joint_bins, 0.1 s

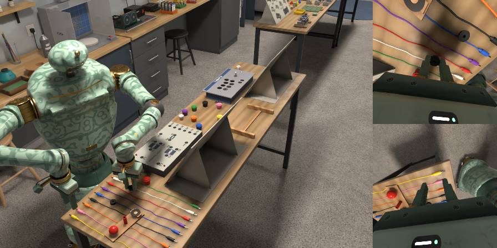R joints 116 45 -104 96 -113 100 -87, 554 -244 91, 0 0 -100, -96 -27 0, 38. L joints 95 4 -81 67 117 -114 46, 580 -7 46, 0 -1 -100, -80 -60 0, 23. Torso joints 209. Base. Camera 1557 -405 1035, -67 48 -56, 61 79 -5

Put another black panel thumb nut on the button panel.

126 122 130 128 128 127 135 87 134 137 123 138 135 131 162 0 128 128 128 128
